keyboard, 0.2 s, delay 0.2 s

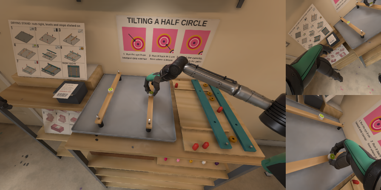R 55 415 469, 0 100 1, -71 -1 71, 18, tips 14 31 124, 23 63 125, 7 64 125, -10 43 56, -22 42 51. L -405 272 178, 1 100 0, -11 0 -99, 96, tips 15 12 123, 21 -106 124, 4 -106 125, -13 -107 122, -28 -104 102. Base. Head -15 38. Camera 490, 2 68 73, 100 -2 0

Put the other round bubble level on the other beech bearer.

R> f1 x15
